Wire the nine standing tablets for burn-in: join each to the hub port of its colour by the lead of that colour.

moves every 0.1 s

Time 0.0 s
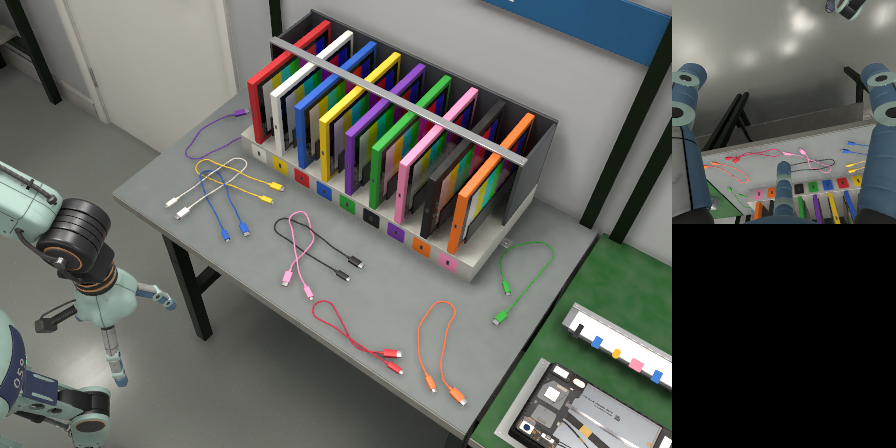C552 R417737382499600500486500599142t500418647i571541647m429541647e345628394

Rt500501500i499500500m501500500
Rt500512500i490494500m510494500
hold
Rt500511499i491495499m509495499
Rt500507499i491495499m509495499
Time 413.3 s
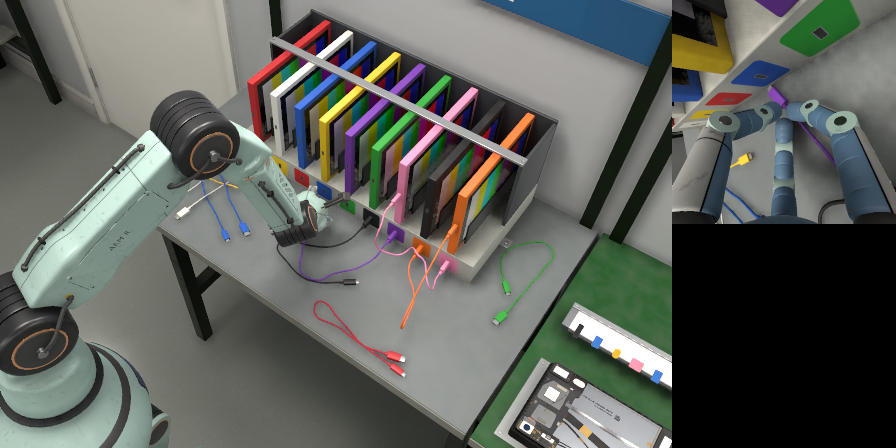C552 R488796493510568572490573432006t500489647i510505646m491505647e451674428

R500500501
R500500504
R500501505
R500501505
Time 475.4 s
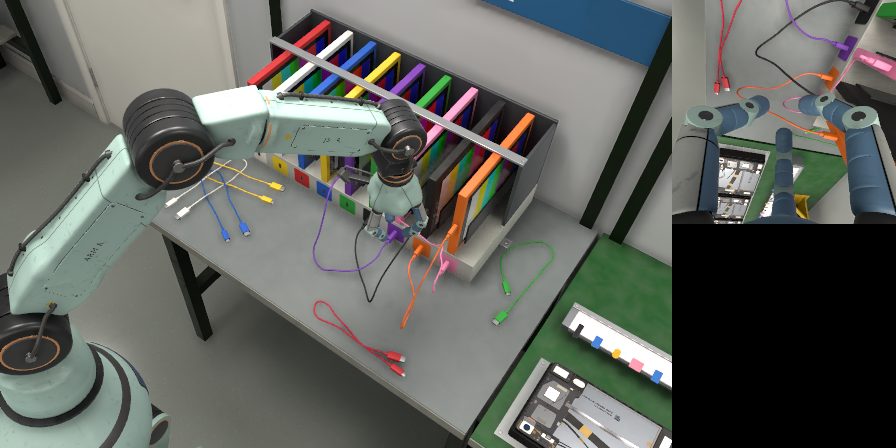C552 R527745440502600502575497566032t500476647i521512647m479512647e448656407

R499500499497493504500
R499500500498496502500
hold
hold
hold
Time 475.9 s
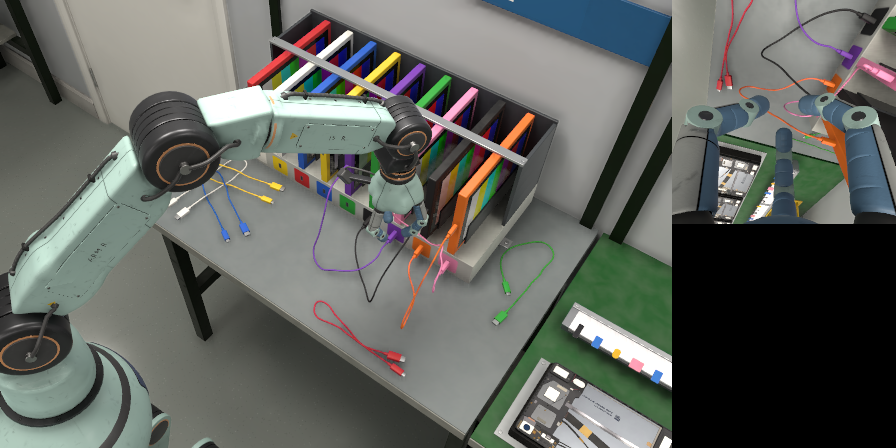C552 R527745440500600500572500570032t500476647i521512647m479512647e450658408

B500498500
B501494500
B502489500
B503484500
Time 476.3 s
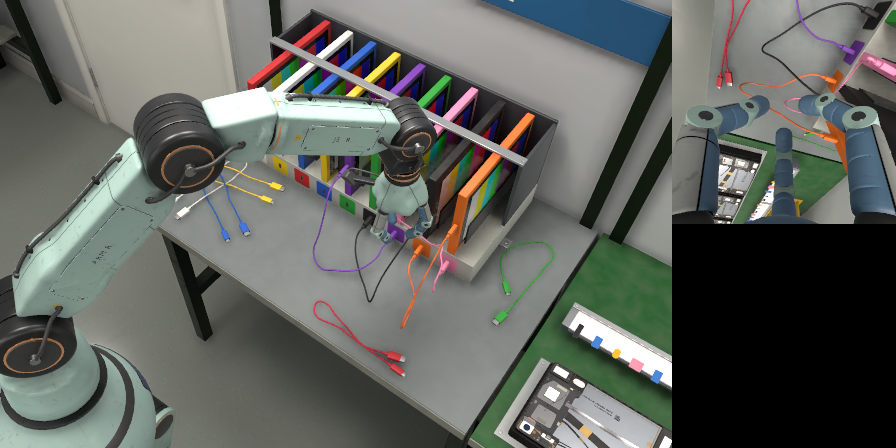C552 R529745438500600500572500570032t500476647i521512647m479512647e452658407

B504479500
B505475500
B505471500
B506468500
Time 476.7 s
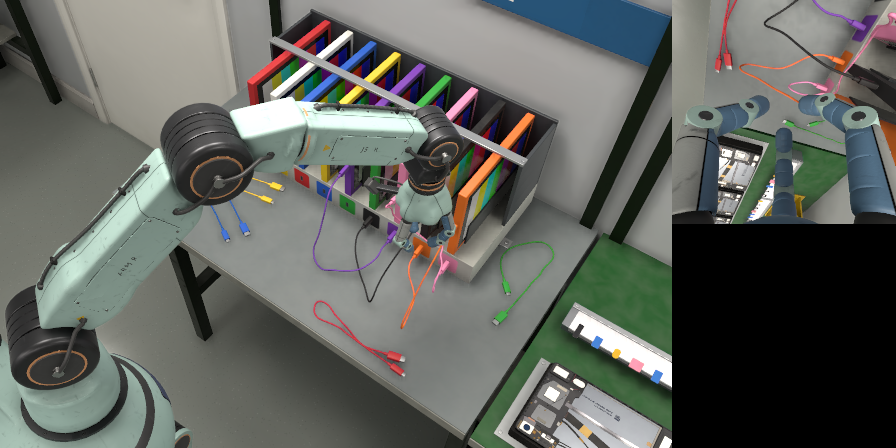C552 R540745433500600500572500570032t500476647i521512647m479512647e461658402

B506466500
B506464500
B506463500
B507463500
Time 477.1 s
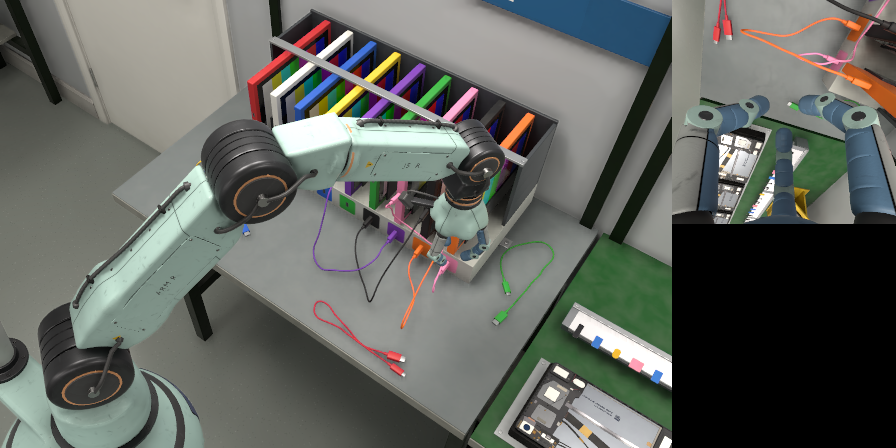C552 R554745425500600500572500570032t500476647i521512647m479512647e475658395

B507464500
B506466500
B505468500
B505471499
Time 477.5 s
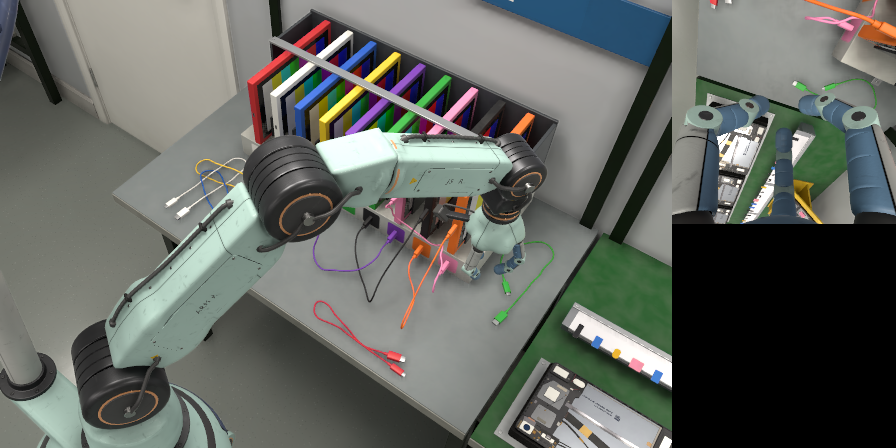C552 R567745418500600500572500570032t500476647i521512647m479512647e489658388

B505474499
B504479500
B503483501
B502487500
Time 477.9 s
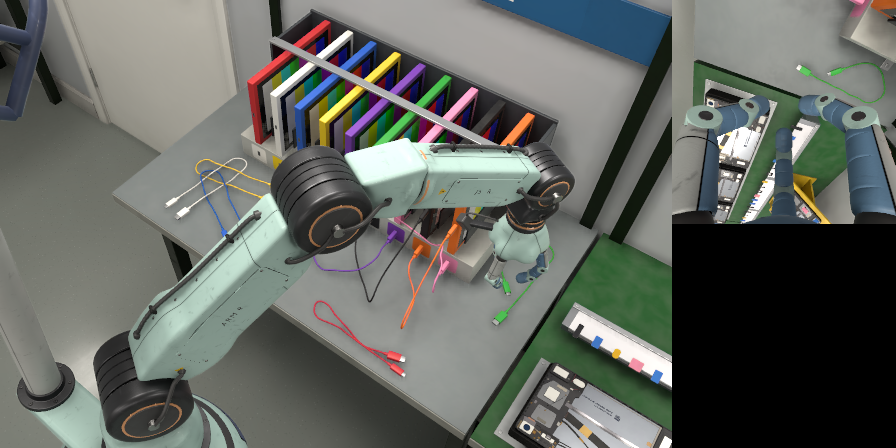C552 R575745414500600500572500570032t500476647i521512647m479512647e498658383

B501493500
hold
hold
hold
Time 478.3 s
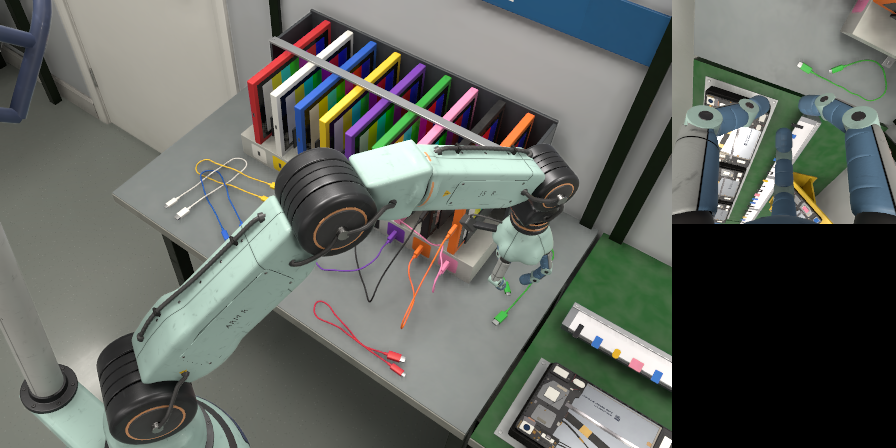C552 R576745414500600500572500570032t500476647i521512647m479512647e499658382

hold
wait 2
R500500500
hold
hold
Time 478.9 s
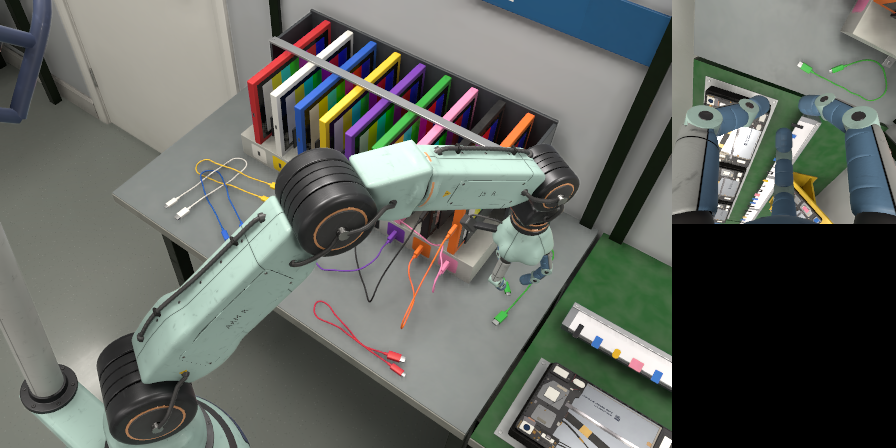C552 R576745414500600500572500570032t500476647i521512647m479512647e499658382

R502509503
R505519506
R508532509
R510542512500500501500
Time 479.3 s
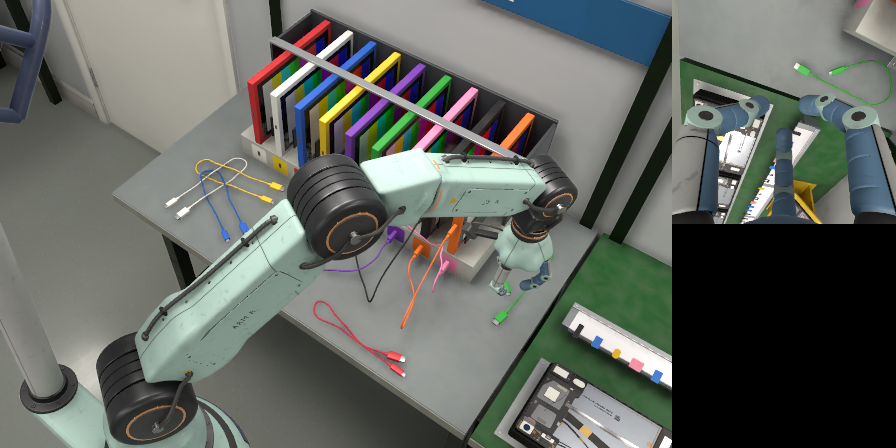C552 R579755416499600500572501570032t500476647i521512647m479512647e503662384

R510547514
R510548514
R510547513500500499500
R509546512
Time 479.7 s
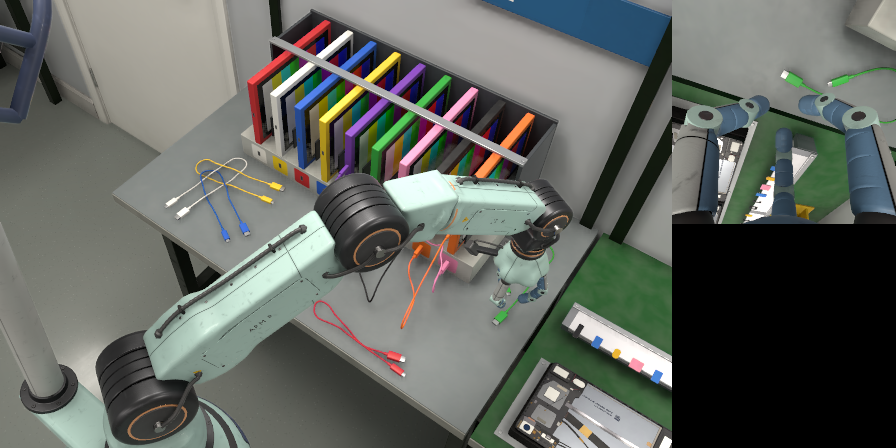C552 R583776422499600499572501570032t500476647i521512647m479512647e511677389

R507537510
R504526507
R502523503501500498500
R501524500
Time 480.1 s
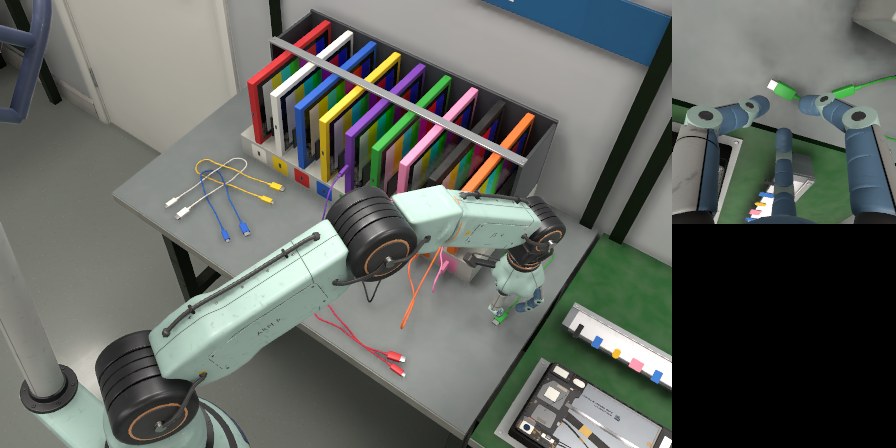C552 R585788425500600500572500570032t500476647i521512647m479512647e514686392

R500519500
R500514500500500500500
R500506500
hold
